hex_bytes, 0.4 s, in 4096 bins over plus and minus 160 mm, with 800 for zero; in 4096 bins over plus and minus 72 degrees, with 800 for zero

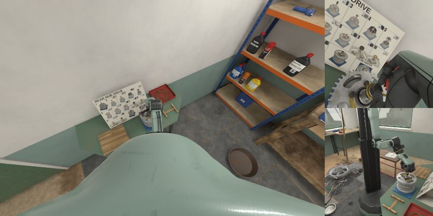R -104 794 478, 0 100 -1, -35 0 94, 7, tips 23 37 128, 24 74 131, 8 54 78, -14 51 69. Base. Head -3 58. Camera 992, 0 85 53, 100 0 0

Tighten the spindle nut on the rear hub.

7FE7EC8007F9801AFDFFF7F680C80380080080080080C7EC800800800800800800800800
